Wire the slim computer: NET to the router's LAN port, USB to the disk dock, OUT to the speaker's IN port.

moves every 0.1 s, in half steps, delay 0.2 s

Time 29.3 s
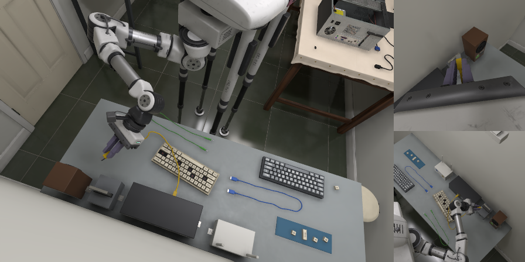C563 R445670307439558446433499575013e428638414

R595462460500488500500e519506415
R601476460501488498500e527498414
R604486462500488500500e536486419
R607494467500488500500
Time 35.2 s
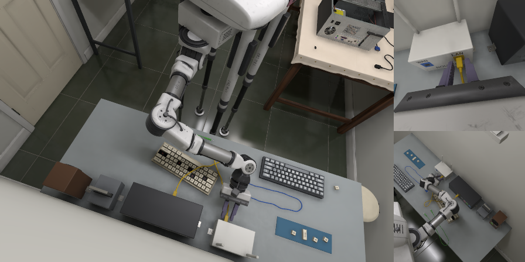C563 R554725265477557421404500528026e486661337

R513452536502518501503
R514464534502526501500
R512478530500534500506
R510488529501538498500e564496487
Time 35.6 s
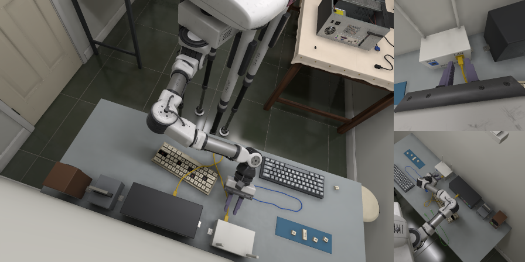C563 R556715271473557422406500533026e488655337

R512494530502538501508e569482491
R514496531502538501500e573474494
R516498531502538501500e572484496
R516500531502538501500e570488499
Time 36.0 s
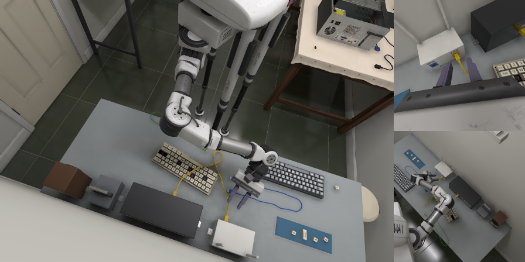C563 R558712277454557432417500556034e500654335

R516504531500538500504e568492501
R518506532500538500500e566492504
R518508532500538500500e565496505
R517510534502538501500e561500507
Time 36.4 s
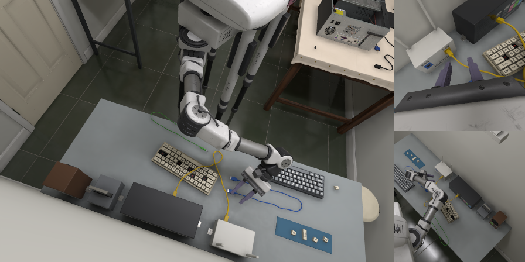C563 R562712284437558448436500577038e515651335

R515510532502538501500e555502508
R515512532501538498500e551506507
R515516532501538498500e551504510
R515518532500538500500e551502512
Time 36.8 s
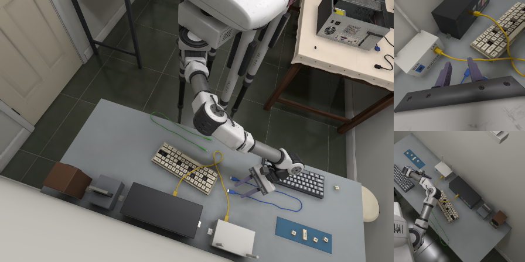C563 R566714291425558467460500592038e528650336

R515516532500538500500e552496515
R514518534500538500500e547500514
R512520533500538500500e543506513
R511522531500538500500e537512511
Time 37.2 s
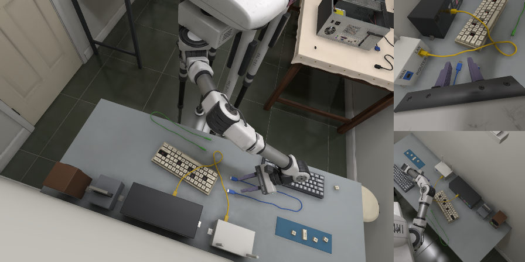C563 R569717298420559489487500599038e539651338

R512522530500536500500e533514510
R512524530500530500500e525516507
R510524526500522500500e515516504
R505516517500512500500e506508502
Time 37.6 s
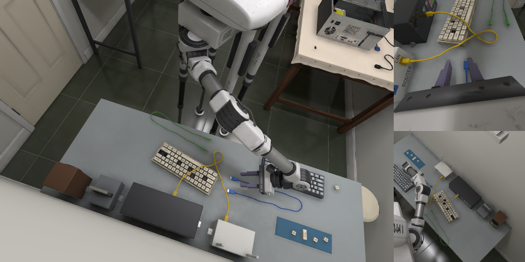C563 R571722304420559511514500599038e547653341

hold
hold
hold
R491514498
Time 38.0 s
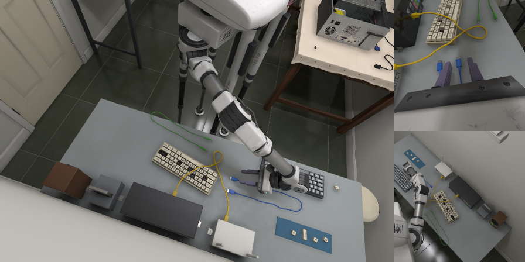C563 R573725308422559520525500597038e549655342

R482526496501502498500
R477534497
R478536498500502500500
R484532500
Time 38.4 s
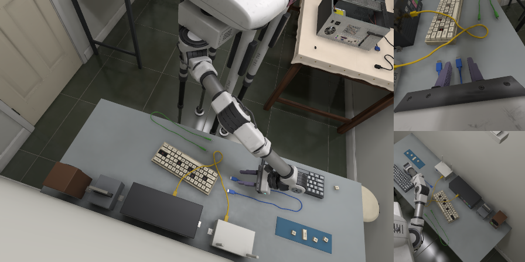C563 R571728308422559520525500597038e548656341

R490522503
R494510501
hold
hold
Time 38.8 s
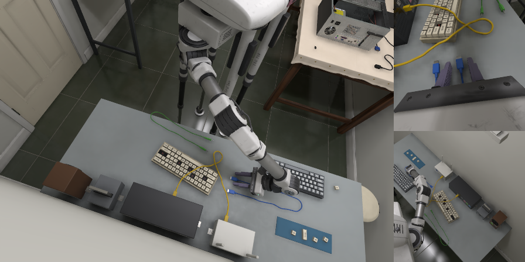C563 R568734308422559521526500597038e546659340

R497502500500500500462
hold
hold
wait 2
R500502503
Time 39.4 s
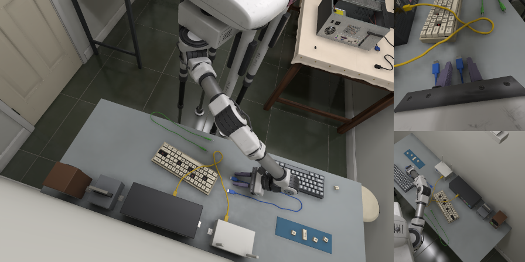C563 R567734307422559520525501597028e546658340

hold
hold
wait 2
R499478502
R494452501501498498500
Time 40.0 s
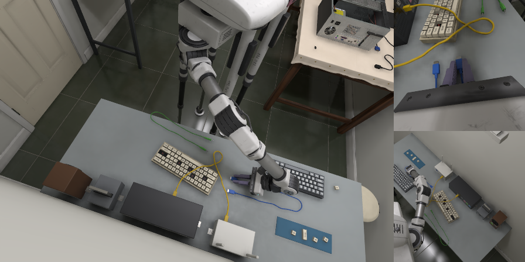C563 R567734307422559520525501597015e546659340

R483422499501488498500
R466406501500478500500
R449402503500472500500
R435410502500472500500
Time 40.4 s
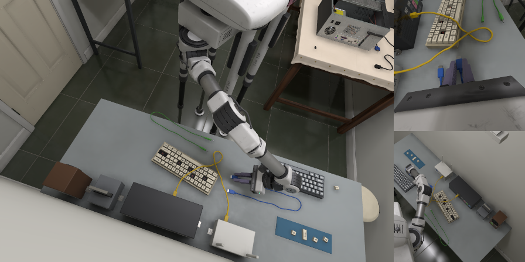C563 R566725308422560518522500598015e542651340

R421424491500472500500
R409440479500472500500e409434515
R402454469502470501500e394460508
R399466461500470500500e384482505
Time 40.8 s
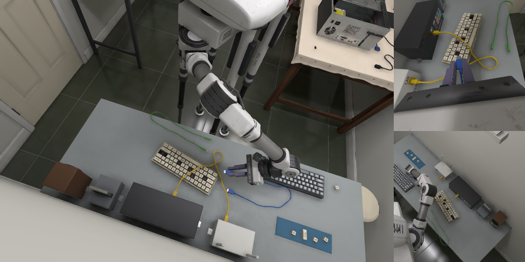C563 R552706307420560501501500600015e528629343

R398476455500472500500e384494508
R399482451500472500500e388500513
R400488449500470500500e388506519
R401492448498470499500e391508526
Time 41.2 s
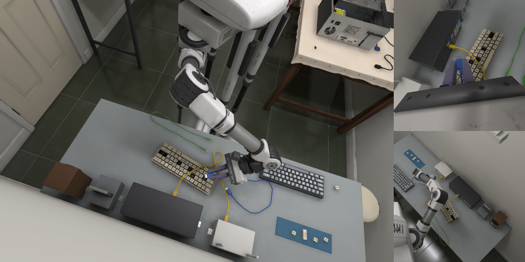C563 R531698300421560484480500598015e504624344

R400496449498470499500e387520530
R400496452500470500500e385530536
R397500459500470500500e383536545
R395502468498470499500e381544557
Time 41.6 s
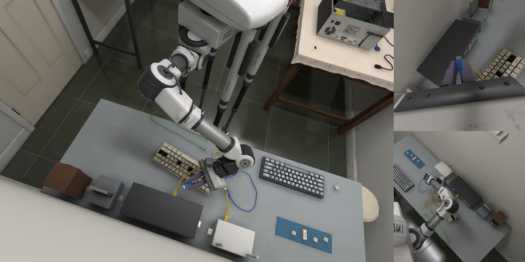C563 R510696289427560467459500591015e481626350

R392506481497470500500e381548569
R394512495497470500500e386548583
R398518513498470499500e399532599
R402524530498472499500
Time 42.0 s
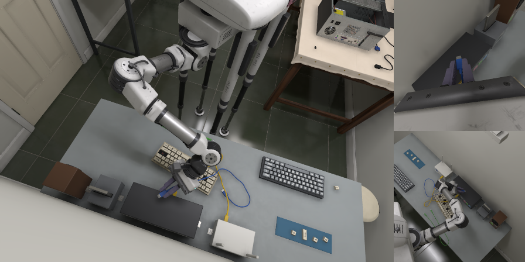C563 R487697282435560452440499580015e456635361

R412528547499472502500
R420532559499470502500
R428536568498470499500e445502637
R433538575498472499500e457502642
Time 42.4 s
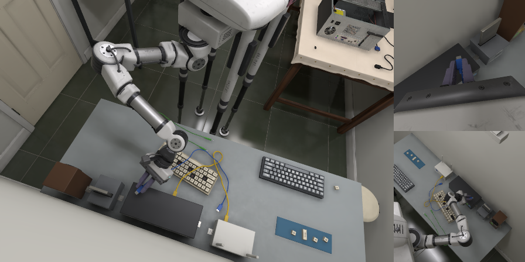C563 R467702288447559439425499566015e436639384

R438538578500472500500e462524651
R439542574500470500500e472548651
R439550558498470499500
R441560540498472499500e495554603
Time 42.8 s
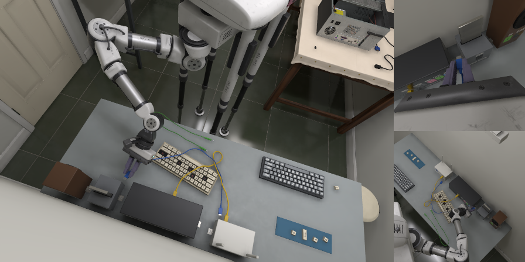C563 R452710303461559429412499548015e427642414

R456560511500480500500e495564555
R473550489500490500500e493556512
R490530484500496500500e495534493
hold
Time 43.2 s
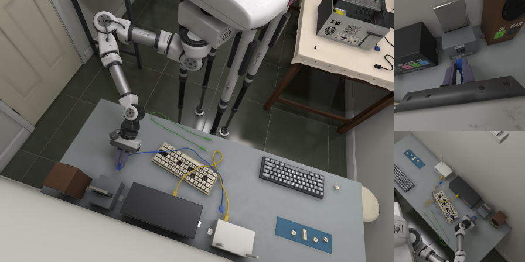C563 R440722312475559423405499530015e424654436

hold
hold
hold
R495500493
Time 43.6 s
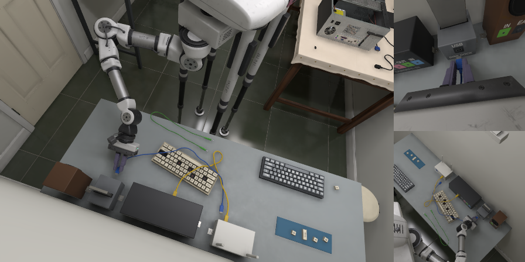C563 R439726310477559423404499528015e424658435

R489502489500500503500
R490502484
R494502485
R497500485
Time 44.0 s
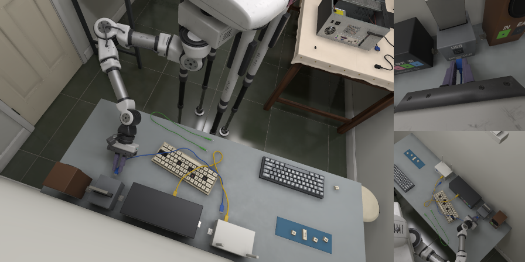C563 R438726309476559423404499528015e423658434

R496500486
R495500483
R494500485
R494502482e499494482
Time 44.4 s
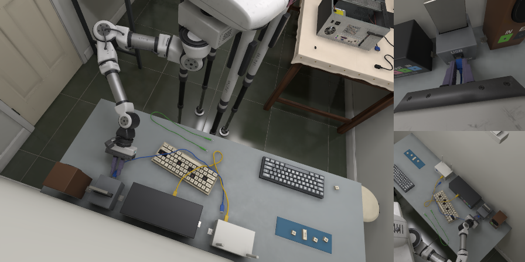C563 R437726306476559423404498528015e423658431

R493502479
R492502478
R492502478
hold
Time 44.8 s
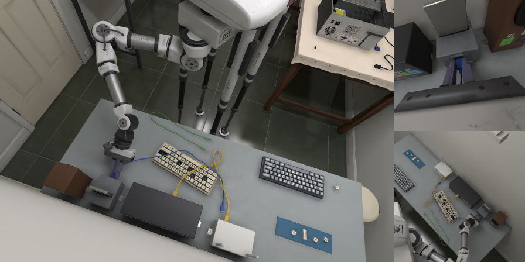C563 R436726304476559423404498528015e423657428

hold
R495502491
R499500502
R500500503
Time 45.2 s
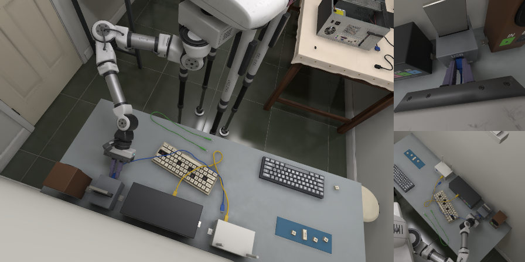C563 R436726304477560424404498528015e423656428

hold
R502500501
hold
hold
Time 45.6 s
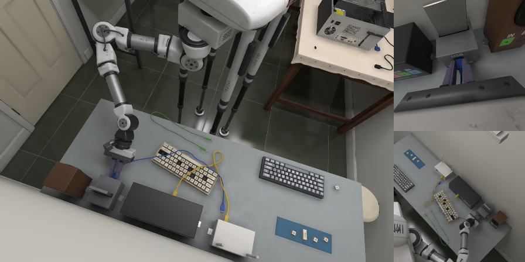C563 R436726304476559423404498528015e423658429

R500500503500502500513
hold
hold
R500500503
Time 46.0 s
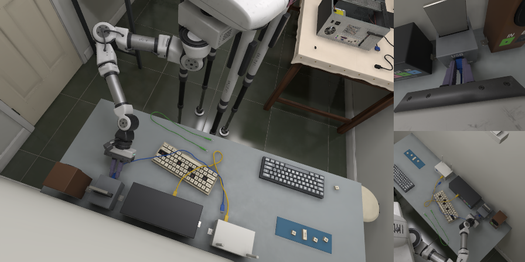C563 R436726304476558423404498529015e423659429

hold
hold
R502490504
R504470514e505464509
R517448524
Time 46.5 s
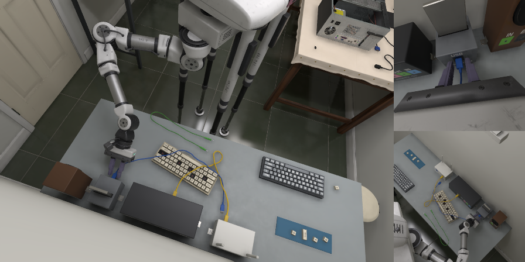C563 R436726304475559423404498529028e423659429

R537432527500498500500
R562438518500498500503e512448501
R584460500e502472471
R600480487500498500505e497500442
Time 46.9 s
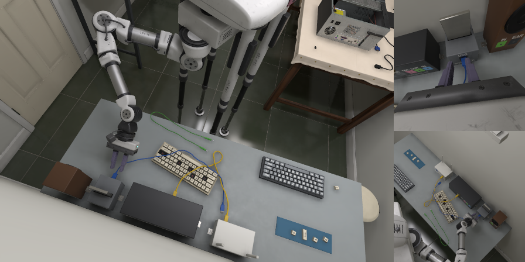C563 R442714309476558423404498528028e424650433

R606492479e494514424
R607498477e497516411
R605500476501498498500e504516401
R604498478501498498503e512514397
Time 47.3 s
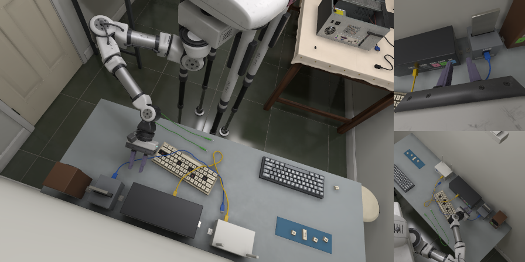C563 R463710306477558422404498528033e424647423

R604498478e520514391
R607500477500498500500e529516385
R607500477e536514386
R604498478e549512386
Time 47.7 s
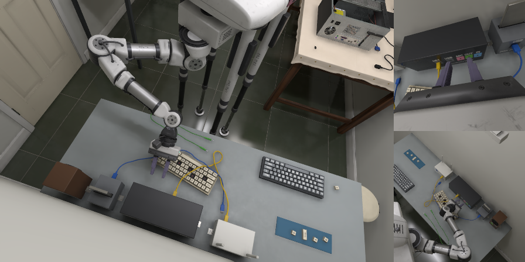C563 R485710301478559422404499527036e427650401

R604498478500498500500e556516391
R605498476500498500503e563516394
R605500476e572510399
R605500476500498500500
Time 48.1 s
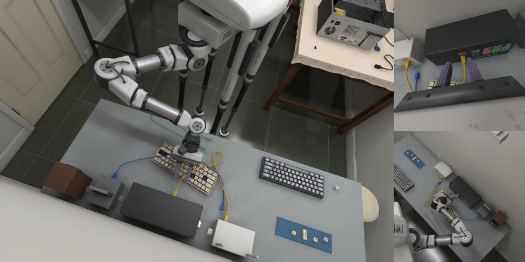C563 R508709296479559422403499525036e436653377

R604500478
R604504478498498499500
R604512475
R602524474500498500500
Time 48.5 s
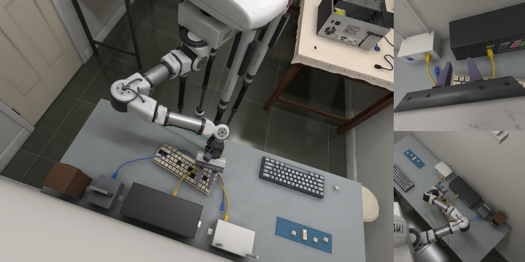C563 R530709291480558421403499525036e453656357

R598534473e589524445
R585540476500498500500e579524458
R567540479e568526469
R544532486
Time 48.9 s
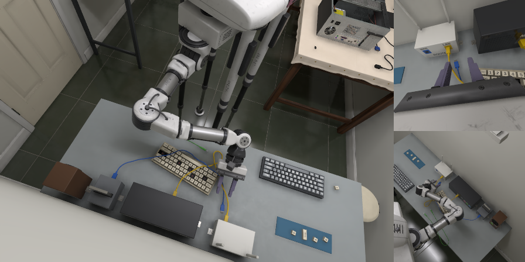C563 R552715286480558421403500524039e472662343

R521516493
hold
hold
hold
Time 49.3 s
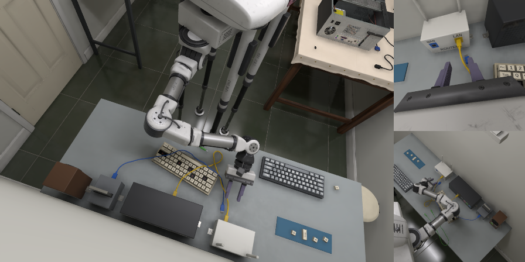C563 R560720283481558421403500523039e483666338

hold
R510502490503498500491
R520506481507498501500
R527508475510498500500
R525510474510498500500
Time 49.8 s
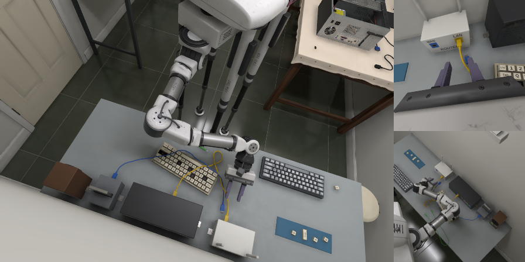C563 R560720282481558421403500523039e483666338

R519520482507498501500
R510530490504498501500
R502536497
R496534499
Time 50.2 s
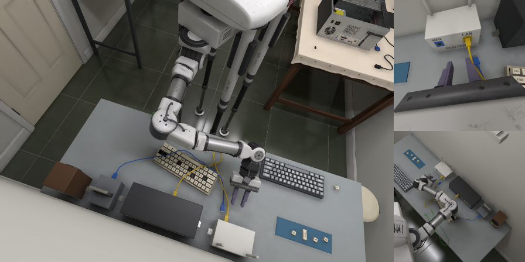C563 R565723278482563425402498522030e488668337

R482524504
R469510506
R463502509
R460500509
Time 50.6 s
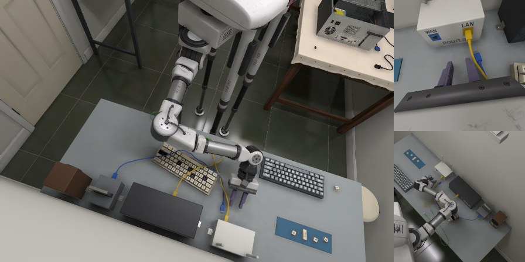C563 R564729277482564425402497521030e488671337

R461500510
R464502507e467490512
R472510493e485494506
R485518480
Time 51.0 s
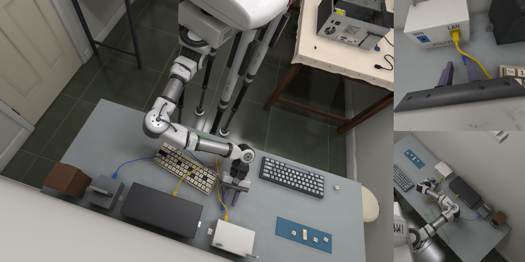C563 R556730279483564425402497520029e480670339

R493522479
R495516483
R499510492
hold
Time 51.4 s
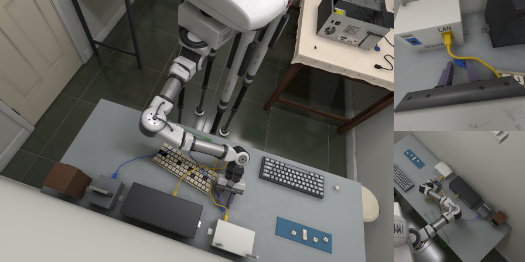C563 R552733277482564425402497521030e478671340

hold
R498500499500500500470
hold
hold
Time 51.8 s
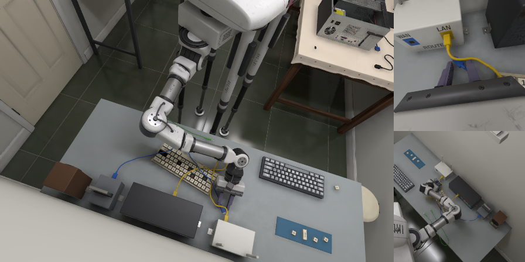C563 R552734276482564425402497521030e478671340

hold
hold
hold
hold
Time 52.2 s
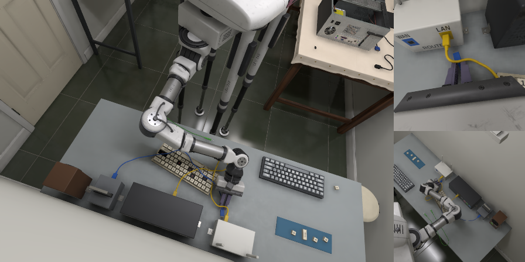C563 R552734276482564425402497521007e478671340

hold
R517500508500496500500
R533498516500490500500
R546498516500484500500
R551500507500480500500
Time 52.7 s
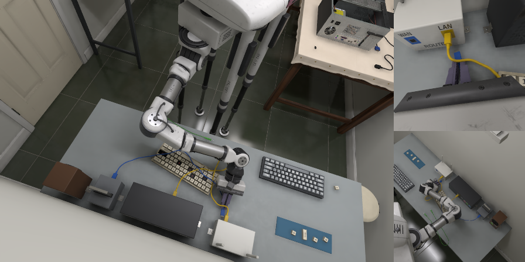C563 R554734277484564425402497519006e478671340

R552502498501478498500
R549502490501478498500
R541500489500482500500
R529500492498488499526
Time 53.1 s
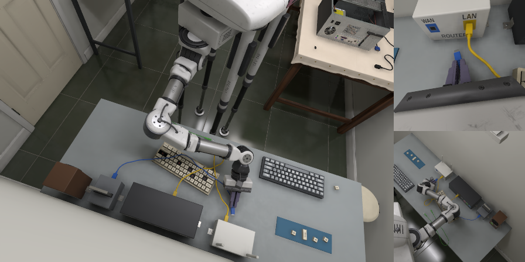C563 R564734278494565424400497505006e482672339

R515500497498494499500
hold
hold
hold
